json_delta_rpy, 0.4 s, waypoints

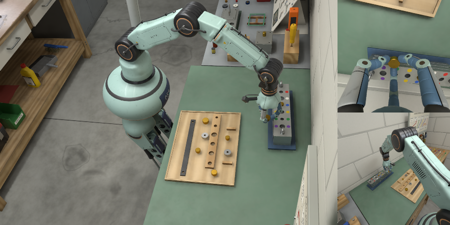R 592 -189 99, -2 0 -100, 32 95 -1, 22, tips 0 -18 146, 17 10 146, -17 10 147. Base. Camera 614 -1221 1270, -27 63 -72, 96 23 -16

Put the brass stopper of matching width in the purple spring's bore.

{"arm": {"position": {"x": 58.8, "y": -20.3, "z": -1.6}, "rotation": {"roll": -0.1, "pitch": -0.5, "yaw": -9.6}, "grip": 0.05, "thumb": {"thumb_x": 0.0, "thumb_y": 5.2, "thumb_z": -1.9}, "index": {"index_x": -6.5, "index_y": -3.5, "index_z": -2.5}, "middle": {"middle_x": 6.7, "middle_y": -4.4, "middle_z": -3.1}}, "base": {"forward": 0.0, "left": 0.1, "turn_left": 0.0}}
